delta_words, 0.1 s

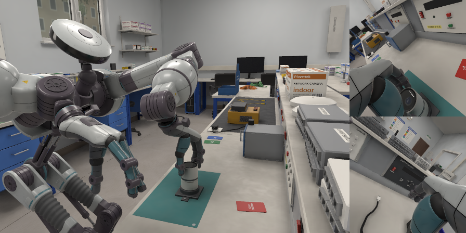R -135 265 506, 21 95 -24, 77 -31 -56, 119, tips 21 -14 152, 30 130 154, 6 130 154. L 39 361 820, 1 100 -2, -62 -1 -78, 60, tips 22 -18 153, 33 -98 155, 9 -98 155. Base. Camera 458, -1 22 97, 100 2 0

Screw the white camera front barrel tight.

R right 1 away 1 tipaway 0t500500500i500500500m500500500 L right 1 away 1 tipaway 1 ccw 6 close 7t500496500i500505500m500505500 B500500500
